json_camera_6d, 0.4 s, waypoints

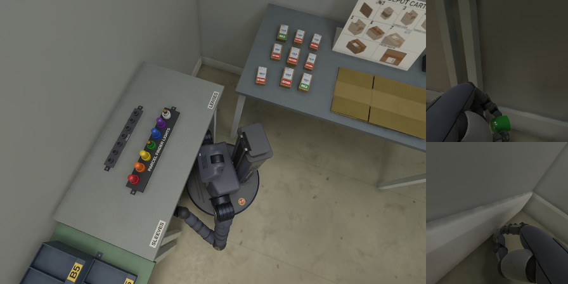R -194 -467 2042, -17 9 98, 3 -99 10, 36, tips 33 78 95, 23 120 117, 4 139 114, -10 37 59, -22 38 54. L -364 400 1458, -45 -25 86, 89 -19 41, 12, tips 15 -27 124, 16 -63 126, 7 -45 63, -11 -43 56, -22 -42 51. Base. Camera 1777, 0 -34 -94
{"right": {"position": [-0.194, -0.467, 2.042], "rotation": [-0.985, -0.046, -0.167, 0.030, -0.995, 0.096], "gripper": 0.036, "thumb": [0.033, 0.078, 0.095], "index": [0.023, 0.120, 0.117], "middle": [0.004, 0.139, 0.114], "ring": [-0.010, 0.037, 0.059], "little": [-0.022, 0.038, 0.054]}, "left": {"position": [-0.364, 0.400, 1.458], "rotation": [-0.061, -0.951, -0.303, 0.892, -0.188, 0.410], "gripper": 0.012, "thumb": [0.015, -0.027, 0.124], "index": [0.016, -0.063, 0.126], "middle": [0.007, -0.045, 0.063], "ring": [-0.011, -0.043, 0.056], "little": [-0.022, -0.042, 0.051]}, "base": [0.000, 0.000, 0.000]}

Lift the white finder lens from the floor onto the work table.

{"right": {"position": [-0.184, -0.466, 2.041], "rotation": [-0.985, -0.045, -0.167, 0.029, -0.995, 0.097], "gripper": 0.037, "thumb": [0.032, 0.078, 0.095], "index": [0.023, 0.120, 0.118], "middle": [0.004, 0.139, 0.114], "ring": [-0.010, 0.038, 0.059], "little": [-0.021, 0.037, 0.055]}, "left": {"position": [-0.364, 0.400, 1.458], "rotation": [-0.061, -0.951, -0.303, 0.892, -0.188, 0.410], "gripper": 0.000, "thumb": [0.016, -0.039, 0.121], "index": [0.017, -0.052, 0.122], "middle": [0.007, -0.045, 0.063], "ring": [-0.010, -0.043, 0.056], "little": [-0.021, -0.041, 0.051]}, "base": [0.000, 0.000, -0.001]}
